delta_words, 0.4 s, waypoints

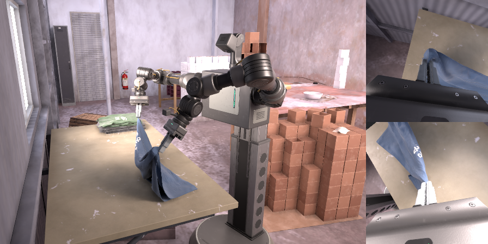R -267 428 1655, -2 82 -57, -100 0 4, 2. L -87 414 1066, -57 79 -24, -39 0 92, 4. Base. Camera 1467, 0 27 96, 100 0 0

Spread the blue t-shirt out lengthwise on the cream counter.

R right 1 down 2 tipaway 0 close 2 L left 35 down 39 near 15 tipnear 1 tipleft 1 close 3 B500500500
